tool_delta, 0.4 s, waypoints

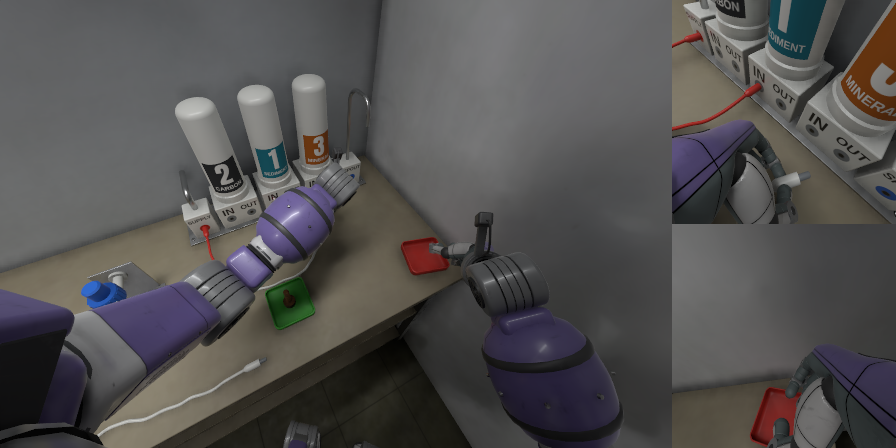R 227 459 297, -43 66 62, 90 34 26, 15, tips 17 26 106, 17 68 108, 6 43 74, -10 40 66. L -4 533 486, 46 74 50, 88 -47 -11, 1, tips 18 -35 106, 18 -58 108, 6 -45 62, -10 -43 55. Base. Head 14 52. Camera 589, 0 79 61, 100 0 0

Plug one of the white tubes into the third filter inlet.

R500500500500500500501t500500500i500500500m500500500r500500500 L512471509504511467499t502487493i503514492m500500500r500500500 B500500500 E500499
